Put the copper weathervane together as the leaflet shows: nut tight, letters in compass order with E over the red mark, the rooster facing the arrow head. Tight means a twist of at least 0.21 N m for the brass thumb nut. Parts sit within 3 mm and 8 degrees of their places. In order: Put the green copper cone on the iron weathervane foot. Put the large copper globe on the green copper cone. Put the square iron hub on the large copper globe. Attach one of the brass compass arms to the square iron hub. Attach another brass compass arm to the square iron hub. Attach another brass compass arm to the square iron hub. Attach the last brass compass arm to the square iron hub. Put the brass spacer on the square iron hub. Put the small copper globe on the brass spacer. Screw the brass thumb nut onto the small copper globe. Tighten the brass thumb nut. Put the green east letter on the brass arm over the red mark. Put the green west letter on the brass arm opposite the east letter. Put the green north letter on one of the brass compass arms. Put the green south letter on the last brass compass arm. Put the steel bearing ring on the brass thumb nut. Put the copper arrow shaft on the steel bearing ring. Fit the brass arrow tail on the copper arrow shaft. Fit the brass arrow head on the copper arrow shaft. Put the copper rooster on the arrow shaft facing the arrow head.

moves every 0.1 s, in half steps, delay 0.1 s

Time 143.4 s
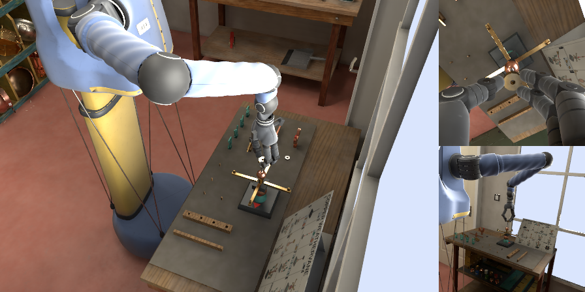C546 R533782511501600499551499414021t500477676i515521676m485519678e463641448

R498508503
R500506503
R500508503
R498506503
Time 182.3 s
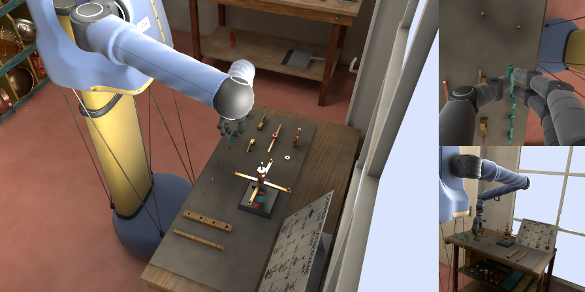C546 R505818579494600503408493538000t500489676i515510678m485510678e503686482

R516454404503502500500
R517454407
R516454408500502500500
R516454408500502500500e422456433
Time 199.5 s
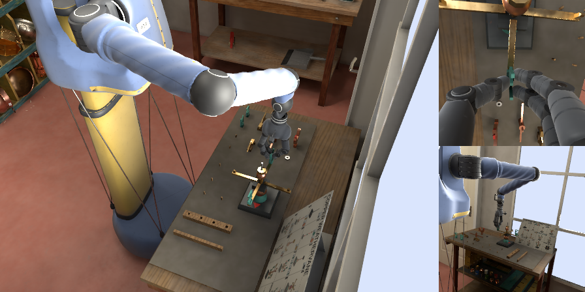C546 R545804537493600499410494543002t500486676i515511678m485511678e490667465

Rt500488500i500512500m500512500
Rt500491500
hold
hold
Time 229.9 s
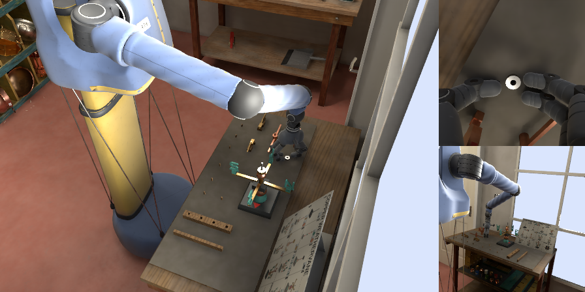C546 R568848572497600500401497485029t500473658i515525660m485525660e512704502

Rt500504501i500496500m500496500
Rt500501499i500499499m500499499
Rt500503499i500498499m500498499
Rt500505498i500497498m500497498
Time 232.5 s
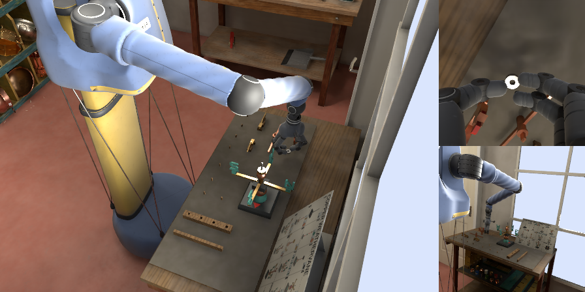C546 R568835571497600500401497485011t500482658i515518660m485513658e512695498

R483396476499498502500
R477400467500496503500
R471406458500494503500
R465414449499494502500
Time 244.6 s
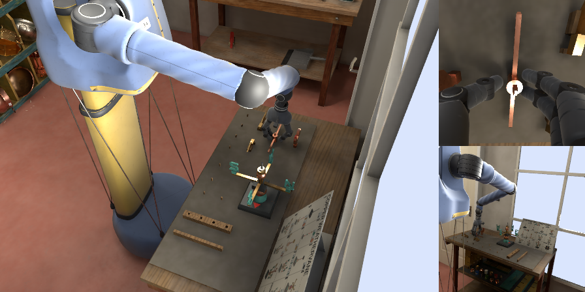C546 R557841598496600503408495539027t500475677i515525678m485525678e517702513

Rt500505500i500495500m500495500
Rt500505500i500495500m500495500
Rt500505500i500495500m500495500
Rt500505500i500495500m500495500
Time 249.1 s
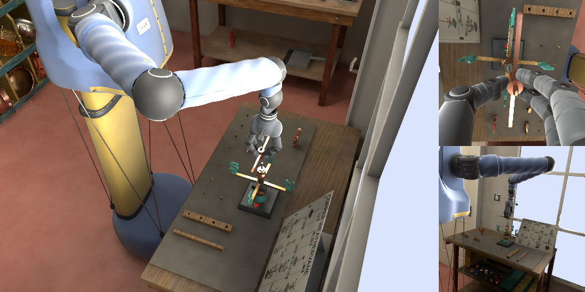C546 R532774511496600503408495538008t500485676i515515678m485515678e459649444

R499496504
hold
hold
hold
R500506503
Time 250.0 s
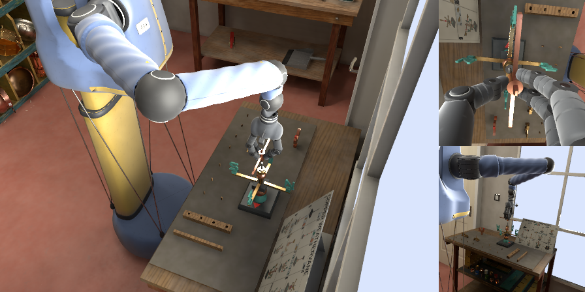C546 R533778511495600503408495538008t500485676i515515678m485515678e460652444

R502510504
R499506504
R498504503
R499506502t500513494i500488495
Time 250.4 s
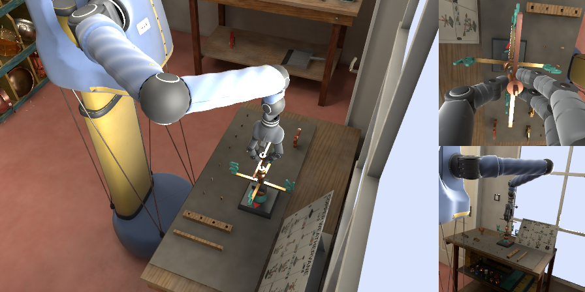C546 R534781510494600502408494538008t500485676i515515678m485515678e462654445

R499508502
hold
hold
hold
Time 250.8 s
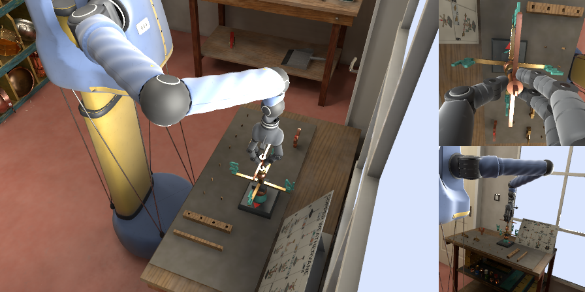C546 R534783510495600502408494538008t500485676i515515678m485515678e462655445

R498512503e501508498
R498528503e508514503
R498528503
R499518504
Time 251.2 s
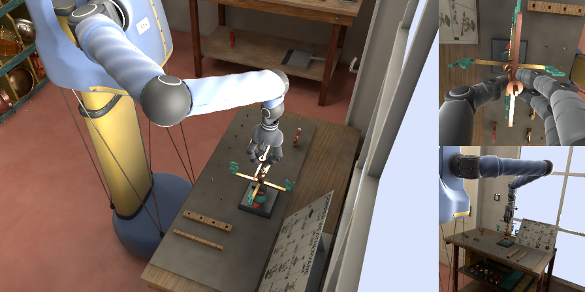C546 R534786510495600502408494538008t500485676i515515678m485515678e463656445

R499506504
hold
hold
hold
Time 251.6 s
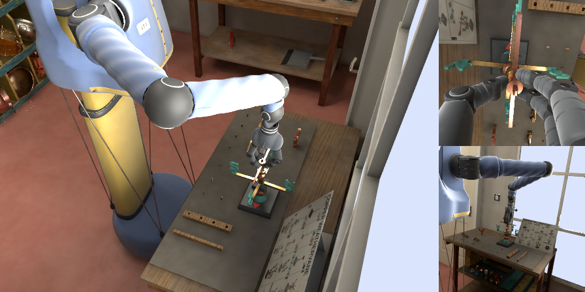C546 R534789510495600502408494538008t500485676i515515678m485515678e464657445

hold
Rt500511496i500491496m500491496
Rt500504499i500497499m500497499
Rt500499500i500501500m500501500
Rt500498500i500502500m500502500
Rt500497500i500503500m500503500
Rt500496500i500504500m500504500
R499498502t500490500i500510500m500509500
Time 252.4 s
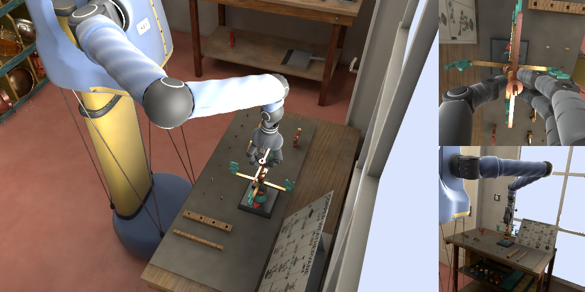C546 R534789510495600502408494538013t500482677i515518678m485517678e464657445

Ri500508500
hold
Rm500503500
hold
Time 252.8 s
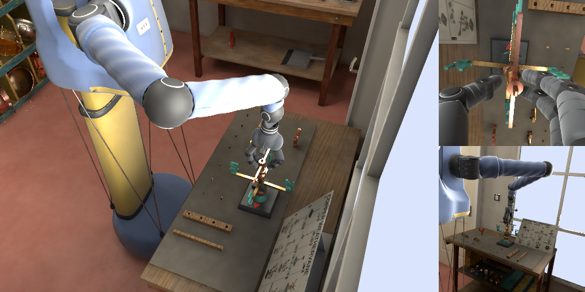C546 R534789510495600502408494538031t500472677i515526678m485525678e464658445

hold
R498472503
R498446506t500501500
R495430521
R488438541501500498500
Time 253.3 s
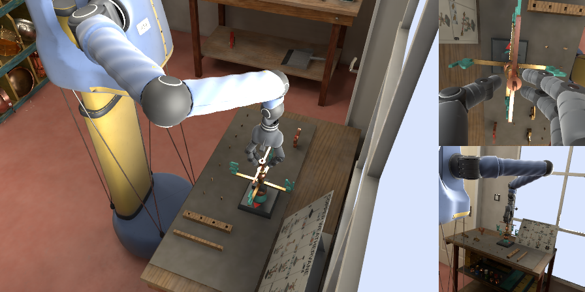C546 R534784510495600502408495538031t500472677i515526678m485526678e462655445

R485476570e516492509
R477520592503500500500m500499500e538516519
R476542603504500501500e547532523
R476544603506500499500e546538525
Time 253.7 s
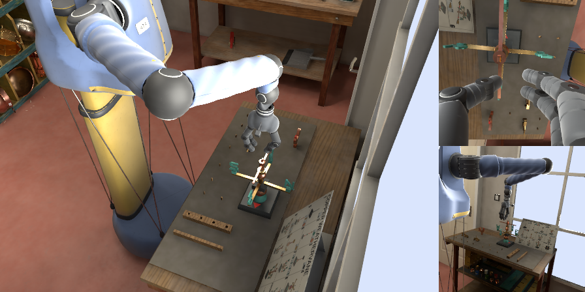C546 R530779524496600504408495538030t500473677i515526678m485526678e466653447

R474544604507500497500e545540527
R475542602
R478544604505500496500
R485544605507500497500
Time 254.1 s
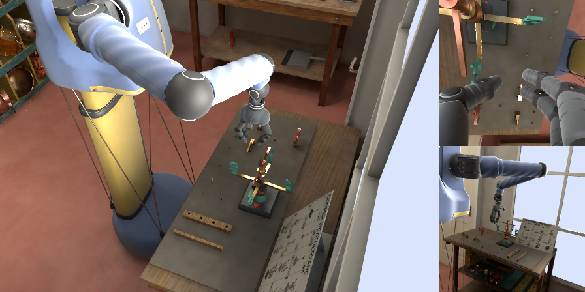C546 R525789545497600507408495538030t500473677i515526678m485525678e477660455

R491546604507500497500e555548546
R498548604505500496500
R505550601505500496500
R509550602507500497500
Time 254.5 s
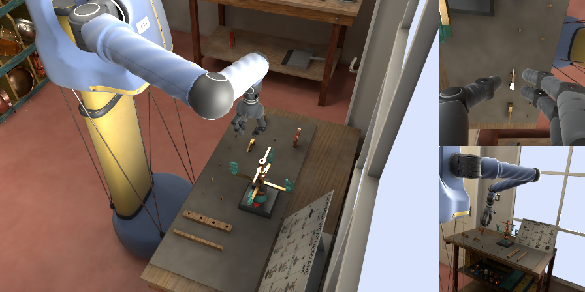C546 R523800567499599510408495538030t500473677i515526678m485525678e491670466

R519550599507500497500e551554560
R524552598505500496500e550552562
R531552595505500496500e546556567
R535550593505500496500e540558565
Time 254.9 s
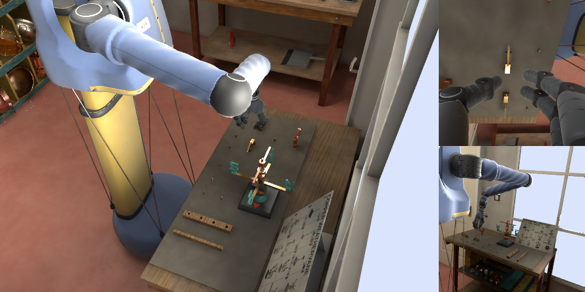C546 R526811588500599514408495538030t500473677i515526678m485525678e503682481

R541550592506500495500e536554564
R544552590506502495500e531556563
R545550583505502496500e528552564
R540544575505500496500e523546558
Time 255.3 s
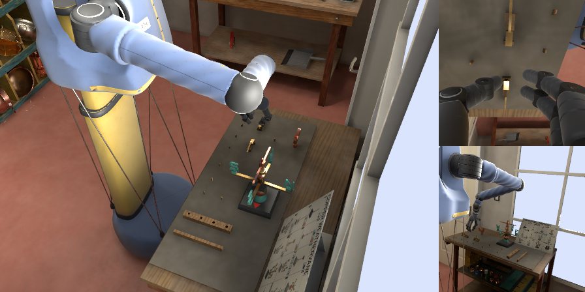C546 R534823608502598518408495538030t500473677i515526678m485525678e511693497

R532534559e515538545
R525524542502500497500e510526531
R512512521502500497500
R503502507
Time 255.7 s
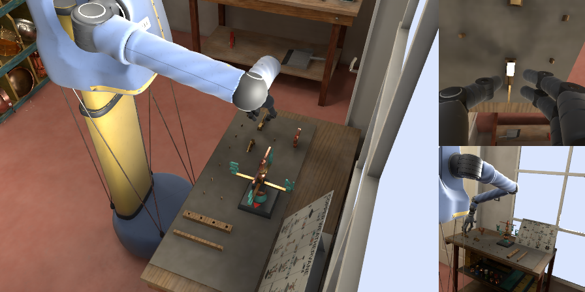C546 R541831621503598520408495538030t500473677i515526678m485525678e516701509

hold
hold
R500498503
hold
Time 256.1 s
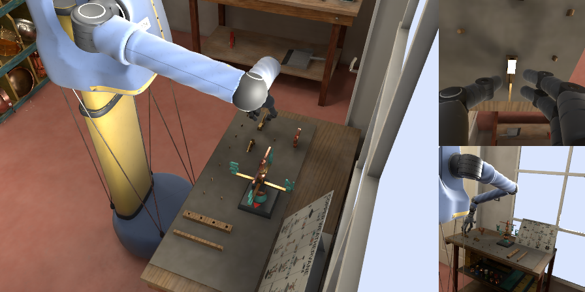C546 R542831622504598521407495538030t500473677i515526678m485525678e515701509

hold
R499500502
hold
hold
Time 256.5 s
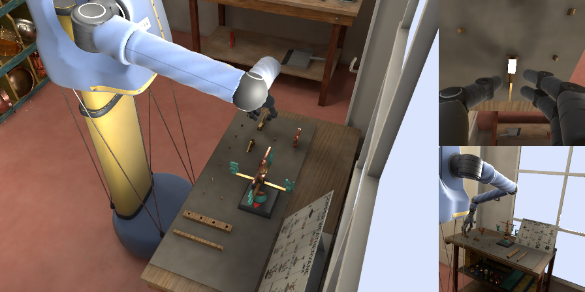C546 R542831622504598521407496538030t500473677i515526678m485525678e516702509

hold
R500518503
R499538504
R498544506
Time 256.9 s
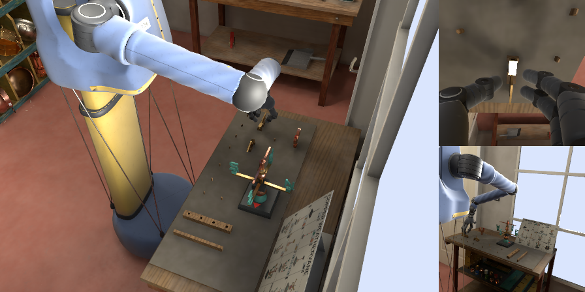C546 R542834622504598521407495538030t500473677i515526678m485525678e515703509

R499536504
R499520502
hold
hold
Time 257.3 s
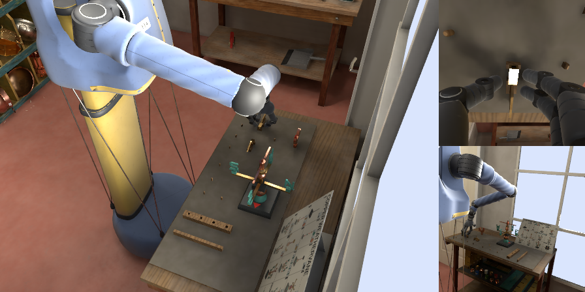C546 R542841622504598521407495538030t500473677i515526678m485525678e515708511

Rt500504500i500496500m500497500
Rt500505500m500496500
Rt500505500i500496500m500496500
Rt500505500i500496500m500496500
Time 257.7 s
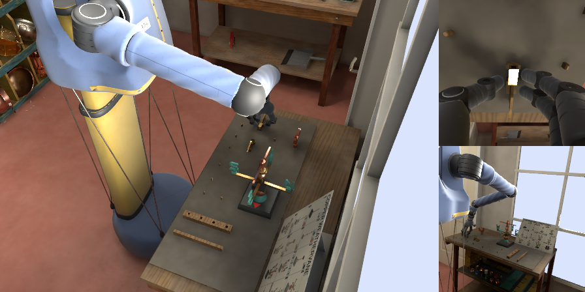C546 R542841622504598521407496538023t500477676i515523678m485523678e515708510

Rt500505500i500496500m500496500
Rt500505500i500496500m500496500
Rt500505500i500496500m500496500
Rt500505500i500496500m500496500
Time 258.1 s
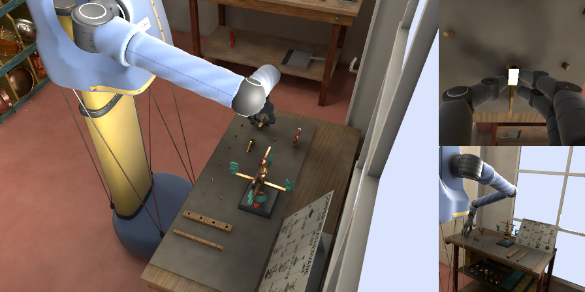C546 R542841622504598521407496538014t500482676i515519678m485518678e515708510

Rt500499500i500496500m500496500
Rt500499500i500501500m500496500
Rm500496501
Ri500501500m500496501
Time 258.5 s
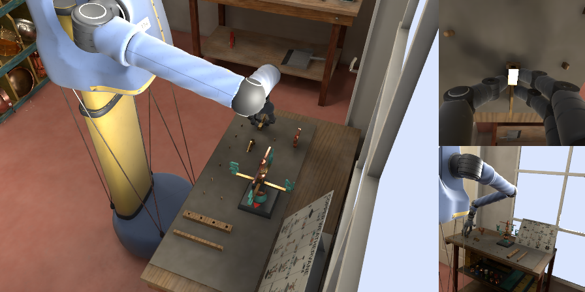C546 R542841622504598521407496538011t500482677i515518678m485514678e515708510

Rm500495500
Rt500501500i500499500m500498499
Rt500510496i500493497m500492496
Rt500519492i500486495m500486494
Rt500524488i500482493m500480491
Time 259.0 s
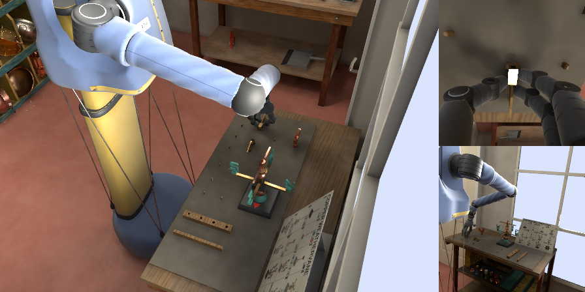C546 R542841622504598521407496538009t500483677i515518678m485512679e515708510

hold
Ri500482493m500479491
Rt500521490m500479490
hold
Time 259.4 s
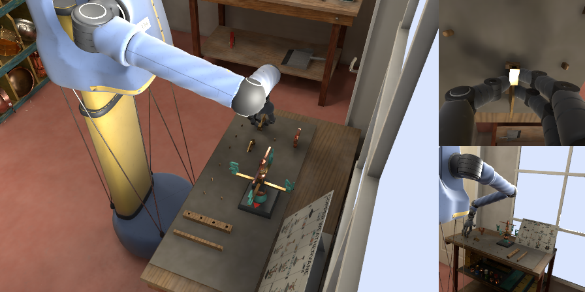C546 R542841622504598521407496538005t500486675i515516678m485512679e515708510

hold
hold
hold
R496498502
hold
hold
R499498502
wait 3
R499478502
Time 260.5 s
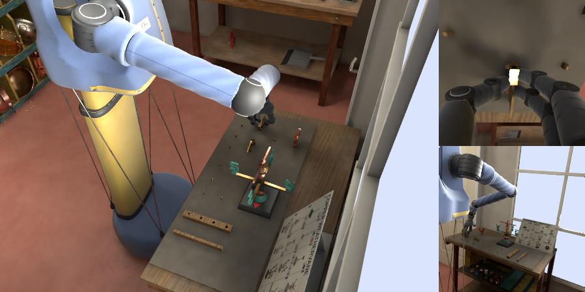C546 R542841622504598521407496538005t500486676i515516678m485512678e515708510

R498454499e504466491
R500438486
R501432467502500501500
R501438440
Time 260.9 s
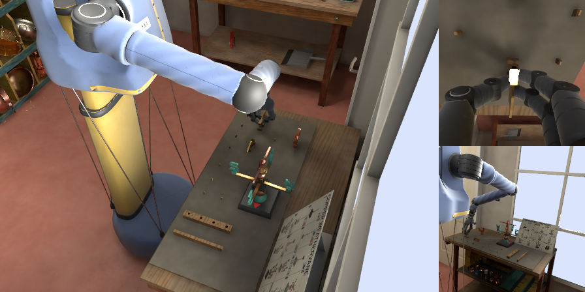C546 R542833621504598521407496538005t500486676i515516678m485511678e515702508

R503444416500500503500
R501448405e461450419
R503446405500500503500e457452421
R504448407500500503500e455452425
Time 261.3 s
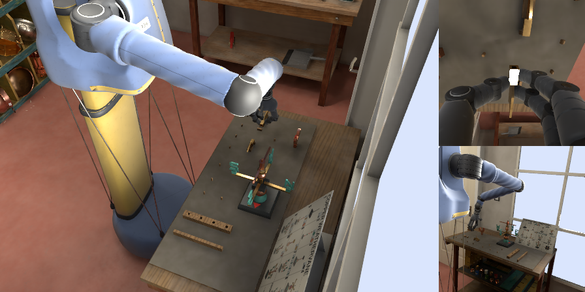C546 R543821604503598522408495538005t500486676i515516678m485511678e509692492

R502450406500500503500
R503448405500500503500
R502448406
R504446407500500503500e446454438
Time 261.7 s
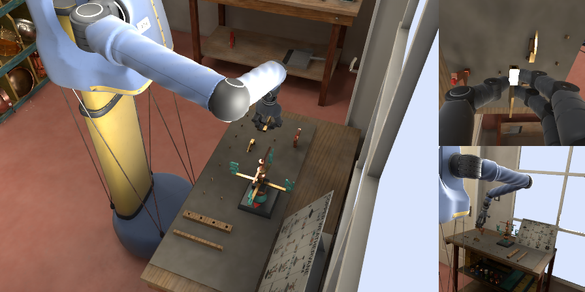C546 R544810583502597522408493538005t500486676i515516678m485511678e499682476

R503448405
R503448405499500504500
R503448409
R504450415500498503500e449462457
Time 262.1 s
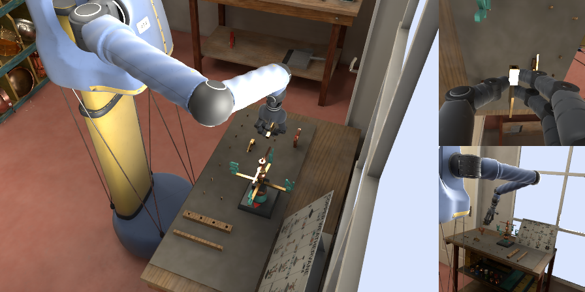C546 R545800562500597523408491538005t500486676i515516678m485511678e487673462

R502456421e452466461
R502464438e462474471
R501474457t500520490i500482492
R501484481499500502500
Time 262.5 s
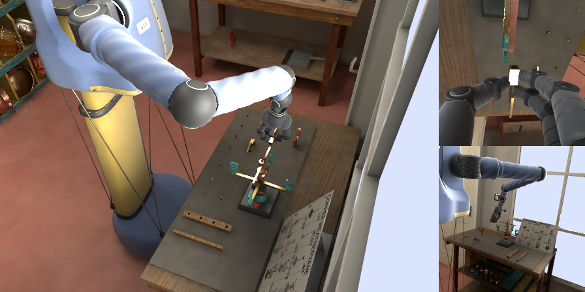C546 R546791545499597524408490537005t500486676i515516678m485511678e477666454

R501494496
hold
hold
R492496494
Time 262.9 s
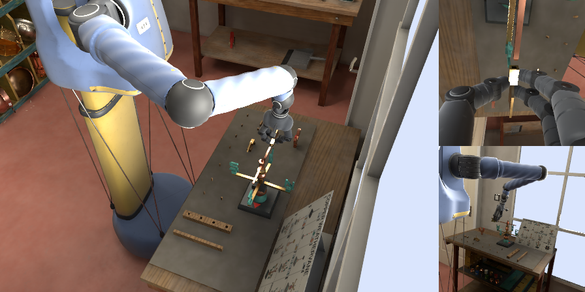C546 R547789542498597523408490537005t500486676i515516677m485511678e475664453

R487494484500500497500
R489494485
R492496490
R496498495
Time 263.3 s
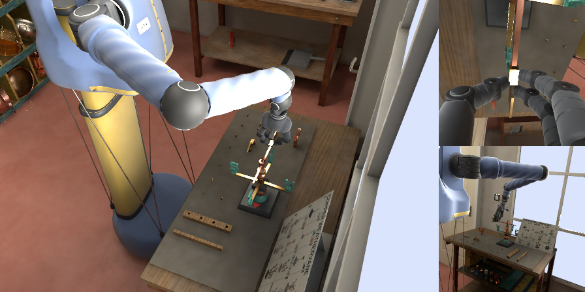C546 R545789539500597523408491537005t500486676i515516677m485511678e472664450

R496498495
hold
hold
hold
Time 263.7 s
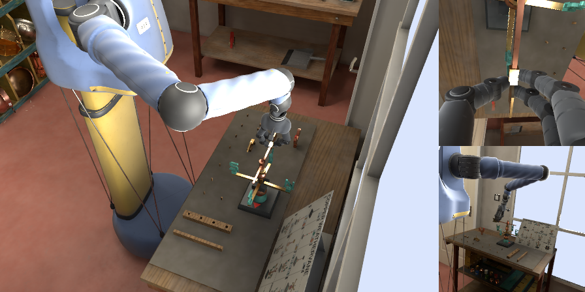C546 R545789538500597523408491537005t500486676i515516677m485511678e471664449

R495496497
R492498490
R492498487
R492496487
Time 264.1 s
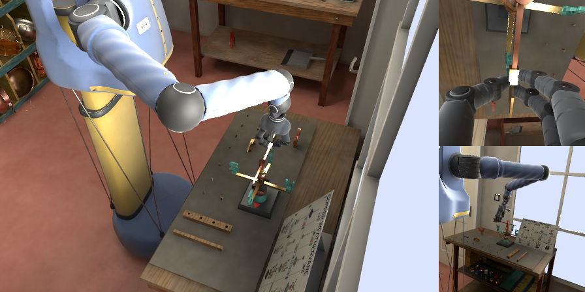C546 R544789536500597523408491537005t500486676i515516677m485511678e470664449

R491496489
R492498490
R495498494
hold
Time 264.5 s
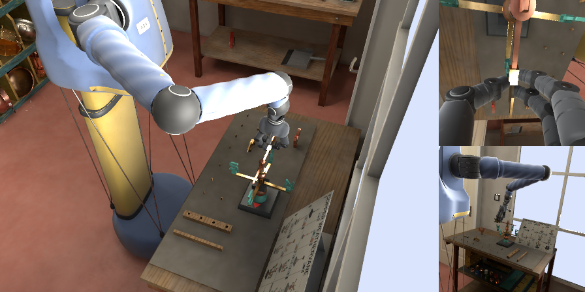C546 R543789533500597523408491537005t500486676i515516677m485511678e468664447

hold
Rt500510496i500491497m500489496
Rt500499500i500499500m500499500
Rt500499500i500501500m500502500
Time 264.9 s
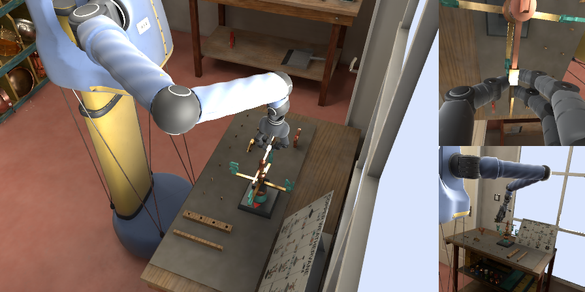C546 R543789533500597523408491537006t500485676i515516678m485511678e467664447

Rt500498500i500503500m500503500
Rt500498500i500504500m500504500
Rt500492500i500508500m500512500
Rt500491500
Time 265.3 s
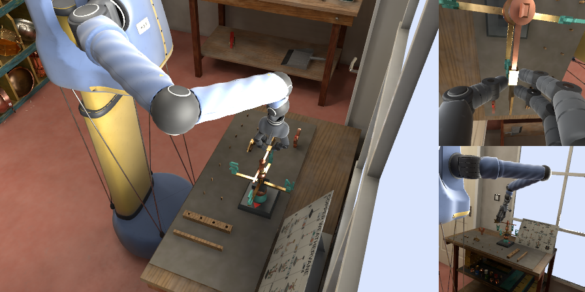C546 R542789533500597523408491537012t500482676i515520678m485515679e467664447

Rt500493500i500504500
hold
Rm500501499
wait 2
R498472503
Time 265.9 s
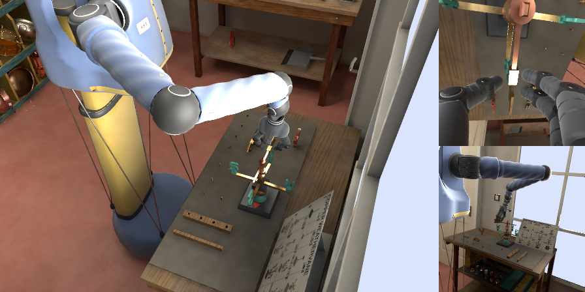C546 R543789533500597523408491537028t500474676i515525678m485525678e467664447

R498448506t500499500i500501500m500501500e492470497
R496436524496500499500
R489442546490498503500
R483474576484498506500
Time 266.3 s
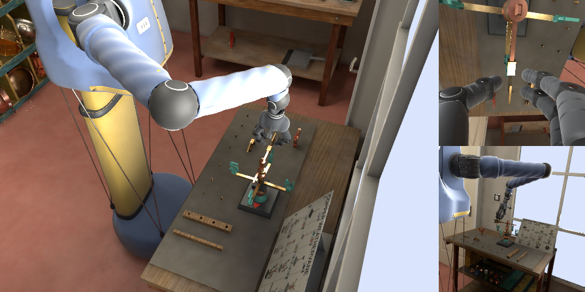C546 R542780534500598522408492537029t500473676i515525678m485525678e467659447

R482506599481500506500
R479528610478500507500e608496590
R477532609477500508500
R475534605478500507500
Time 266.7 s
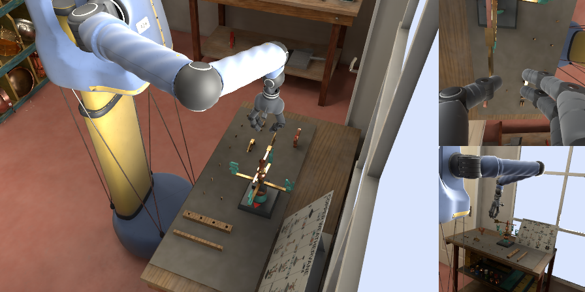C546 R538780552496599509408493538030t500473676i515526678m485525678e484655462

R474542599480500508500
R477554592481500506500
R481566587484500506500e584534617
R483578576485500504500e577516627
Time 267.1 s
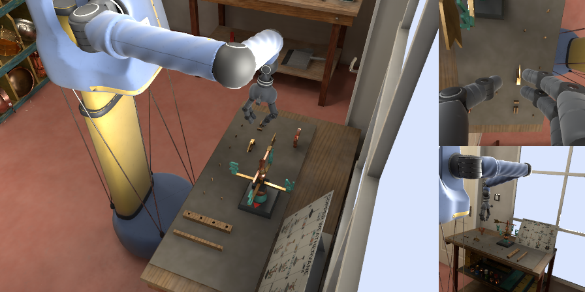C546 R532790573491599494408494539030t500473676i515526678m485525678e506660486

R486586566488498504500e563526615
R489592551490500503500e545554585
R491598538493500503500
R491598523496500499500
